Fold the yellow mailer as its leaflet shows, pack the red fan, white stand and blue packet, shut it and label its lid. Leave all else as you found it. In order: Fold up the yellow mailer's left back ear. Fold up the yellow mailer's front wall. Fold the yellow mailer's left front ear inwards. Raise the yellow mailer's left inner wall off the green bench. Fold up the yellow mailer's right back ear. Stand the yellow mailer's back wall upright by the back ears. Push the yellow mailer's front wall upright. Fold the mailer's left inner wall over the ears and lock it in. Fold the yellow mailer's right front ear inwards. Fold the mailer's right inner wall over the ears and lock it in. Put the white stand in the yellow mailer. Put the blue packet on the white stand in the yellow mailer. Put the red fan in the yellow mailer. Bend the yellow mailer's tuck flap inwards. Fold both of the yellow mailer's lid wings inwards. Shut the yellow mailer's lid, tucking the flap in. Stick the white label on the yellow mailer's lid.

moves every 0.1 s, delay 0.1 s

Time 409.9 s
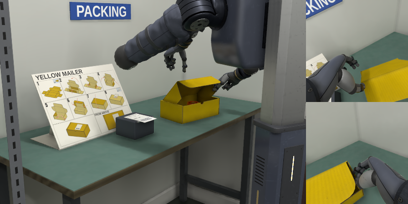C513 R578590694430571507509499600006t520534625i525559627m506551624r490542561l479540555e680520658 L536560666512598516568504427055t515489624i524418625m506419625r490460566l479461560e482537597

L544507533490511507500e543489542
L543509531491510507500e543489536
L538512528492509506500e541490529
L524517518495506504500
L509520507
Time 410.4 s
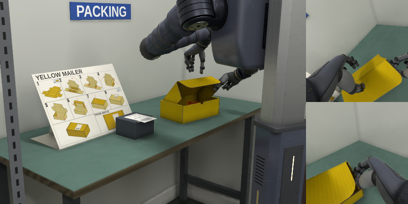C513 R578590694430571507509499600006t520534625i525558627m506551624r490542561l479540555e680520658 L556566681500600498554498416055t515489624i524418625m506419625r490460566l479461560e503532614

L500514500
L499505499
hold
hold
L500500500
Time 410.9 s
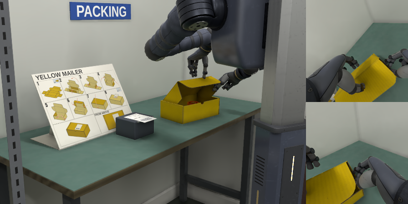C513 R578590694430571507509499600006t520534625i525558627m506551624r490542561l479540555e680520658 L556570681501600499554498416055t515489624i524418625m506419625r490460566l479461560e504533614

hold
Rt498504499i499496499 L498501496
Rt500499500i500499500 L496502489502500501500
Rt500498500i500502500m500502500 L494503484503500502500
Rt500497500i500503500m500503500 L493504482503500502500
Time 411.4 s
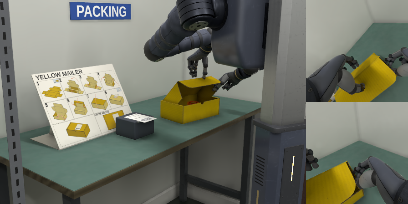C513 R578590694430571507509499600008t521533626i525560628m506552624r490542561l479540555e680520658 L555571677499600501554501416055t515489624i524418625m506419625r490460566l479461560e501535611

Rt500497499i499504499m500505500 L495506484504500502500
Rt498494500i500508499m500509501r500500501l500500501 L497509488504500503500
Rt497492499i499510498m500513501r500500502l500500502 L498509493503500503500t500499500
Rt496495500i499506499m500511501 L499505497501500501500
Rr500500502l500500502
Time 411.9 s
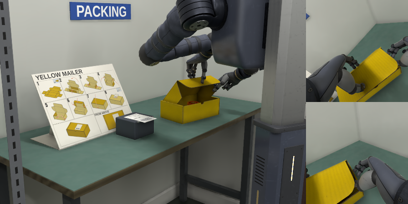C513 R578590694430571507509499600026t518525625i524569626m506564625r490542562l478540556e680520658 L553574672495600508554509416056t515489624i524417625m506418625r490460566l479461560e498538608

Rt498500500i500499500r500500502 Lt499499500i500502500
Ri500499500r500500502l500500502
hold
Rt499500500r500499501
R504500500t499492500i500507500m501508500r500499501l501499501 Li500503500
R513500499t499486500i500514500m501515500 Li499503501
R519499503500499500500
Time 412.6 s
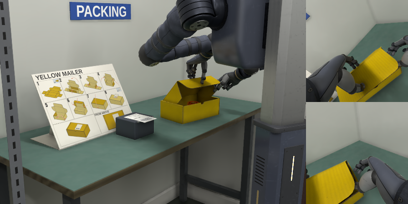C513 R580590694430571507509499600038t515520625i524573626m506573625r490541565l479539560e682519657 L553574672496600507554508416056t515488624i524418625m506418625r490460566l479461560e498538608

R522499511500498500500m500507500r500500501
R516500516499493500500
R503501514498487500500 Li500503500
R494502511498483499500
R490503509498482499500 Li500503499
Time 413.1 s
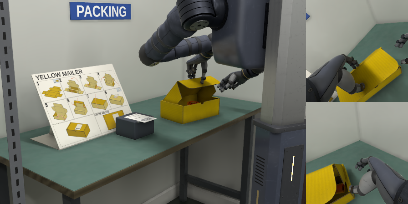C513 R586590699430571496495501600057t515511625i524583626m507583625r490541566l479539560e686515656 L553574672496600507554509416055t515488624i524418626m506418625r490460566l479461560e498538608

R490503508498482499500 Lt501500500
R489503508498482500500
R489503508498482500500
R489503507498482499500
R488504506499483499500
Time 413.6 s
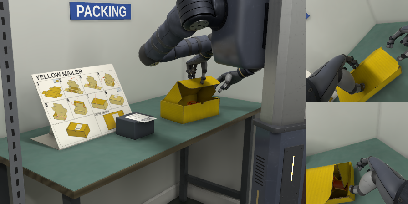C513 R581592703436571470462505592057t515511625i524583626m507583625r490541566l479539560e676511663 L553574672496600507554508416055t515488624i524418625m506418625r490460566l479461560e498538608

R487507504499485499500e478505510
R489510500499489499500
R491513496499495500500
R494515495
R498515497
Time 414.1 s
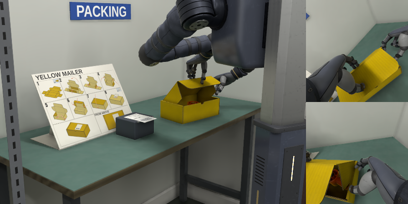C513 R575598702444571456444507583058t515510625i524583626m507583625r490541566l479539560e667516666 L553574672496600507554508416055t515488624i524418625m506418625r490460566l479461560e498538608

R501512500
hold
Rt493502500
Rt491502499
Rt489503499
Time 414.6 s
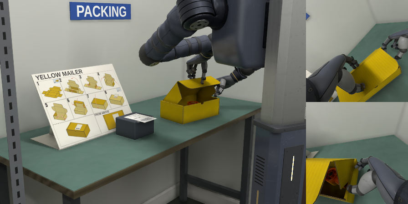C513 R576599703444570456444508583059t522509625i524583626m507583625r490541566l479539560e666517667 L553574672496600507554508416055t515489624i524418625m506418625r490460566l479461560e498538608

Rt488503499 L500501500502500502500i500503501
Rt487504500 L500502500506499504500
Rt486504500 L499503500509497506500
Rt486505500 L498504500511496508500i500502500e504501502
Rt485505499 L497506502512496508500t499500500e505501503
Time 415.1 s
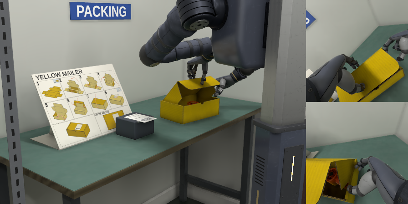C513 R575599703444570456444508583059t520509624i524583626m507583625r490541566l479539560e666517667 L552575672488598517555520419054t515489624i524420626m506418625r490460566l479461560e499539608

Rt485505499 L495508504511495508500
Rt484505499 L493511506508494506500i500498499
Rt484506499 L491514509503494502500t500499500
Rt483506498 L492516508500496500500t500498500
L496517505501498501500i500499500
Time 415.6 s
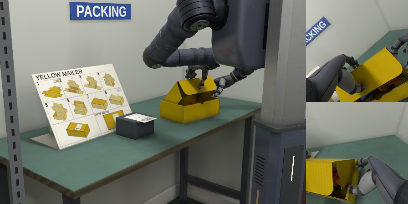C513 R575598703444570455444508583059t518510625i524583626m507583625r490541566l479539560e666516667 L549579674477593528560537429055t515489624i524419625m506418625r490460566l479461560e502541608

Rt483506498 L499514502502500502500
Rt483506498 L499509502t500498501
hold
Rt483505498 L497505504
Rt483506498 Lr500499502
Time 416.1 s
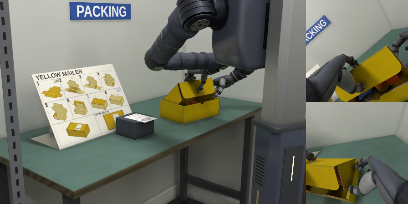C513 R575598702444570455444508583058t516510624i524583626m507583625r490541566l479539560e666516667 L549583674475592530560539430056t515489625i524418625m506418625r490460565l479461560e503543608

Lt500497500
hold
Rt482506498 L498508502501500502500
L500515500506500505500t500497499
L502521498510500508500
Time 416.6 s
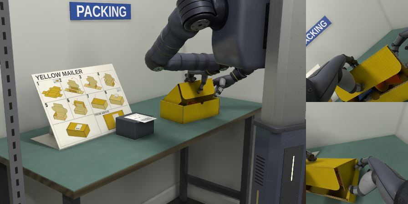C513 R575598702444570455444508583057t516511624i524583626m507583625r490541566l479539560e666516667 L549585674471590534558544432055t515489625i524418625m506418625r490460565l479461560e505544607

L504521496512500510500r499500502e514509498
L504517496512500510500e515510497
Rt482506497 L505514496511500509500t501497500e514515493
L504510497509501507500e511515492
Rt482506497 Le505508495
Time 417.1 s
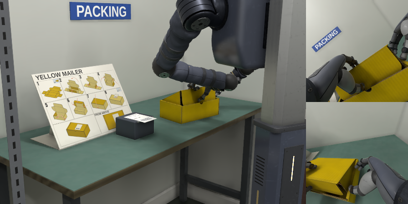C513 R575598703444570456444508583058t516510624i524583625m507583625r490541566l479539560e666516667 L552591671457575551548567443054t515487624i524418625m506418625r490460567l479461560e512550605

L500503501501500501500
Rt482506498 L499502502r500500499
hold
L500501502497500497500t501507501i500494500m500494500
L501498500490500492500t501508501i500493500m500493500e493506492
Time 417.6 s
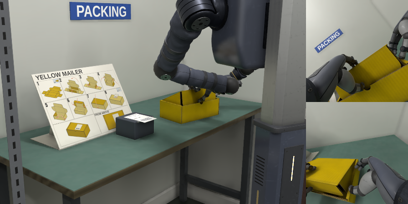C513 R575598703444570456444508583058t516510624i524583625m507583625r490541566l479539560e666516667 L552591671457575550549566443057t515488624i524416625m506416625r490460567l479461560e512551604

Rt483506498 L501497499485500488500t501508500m500494500
L502499498485500487500i500499500m500499500
L503500499486500488500t500501500
L504503498486500488500i500502500
L504507497486500488500t499499500m500503500
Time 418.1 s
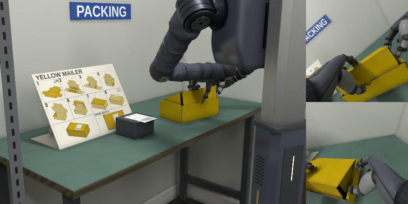C513 R575598703444570455444508583058t516510625i524583625m507583625r490541566l479539560e666516667 L554591668479594525562533428071t516495625i524410625m506409625r490460567l479461560e508553601

L504511497487500490500
Rt484507498 L504513498490500492500i500503501m500505500
L503515499493500494500
L501516500495500496500i500502500m500506500
L500514500i500501500m500506500
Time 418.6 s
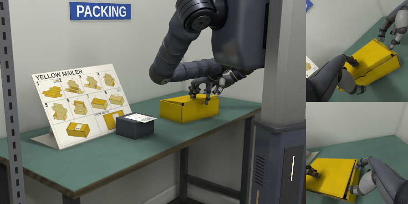C513 R575598703444570455444508583058t516510625i524583626m507583625r490541566l479539560e666516667 L556597666490599512564516425068t515495625i524413626m506410625r490460567l479461560e508555599

L500510501498500499500i500499500e499500499
L500506502499500499500
hold
Ri500500499
Rt485506498
R501508499 L500503501
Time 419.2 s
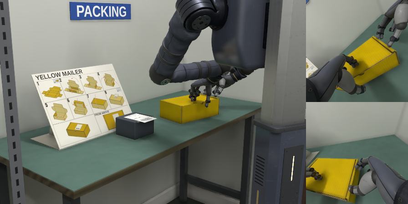C513 R575598702444570455444508583057t516511624i524583625m507583625r490541566l479539560e666516667 L556599666490599512564515425067t515495625i524412626m506412625r490460567l479461560e508555599

R500503500501500500500i500500501 L500500500499500500500
R502495503500500500500 L500494500500500500500
R507485507 L501486500
R510477508t505498501 L499479495m500498500
R512476508t512495502 L495476486m500497500
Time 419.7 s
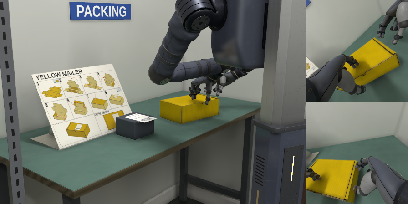C513 R578591705444570455444509583054t506514624i524583626m507583625r490541566l479539560e669511667 L556592664490599512564515425067t515495625i524412626m506414625r490460567l479461560e507554599

R509483506t511495501 L491479483e486495498
R504492504 L490485485
Rt502499500 L493492490
L497497495
hold
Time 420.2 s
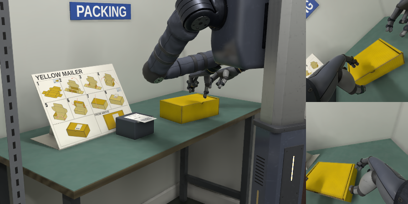C513 R580588707444570455444508583058t514511624i524583626m507583625r490541566l479539560e670508667 L553586658490599512564515425067t515495625i524412626m506412625r490460567l479461560e502553598

hold
hold
hold
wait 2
R499500499
hold
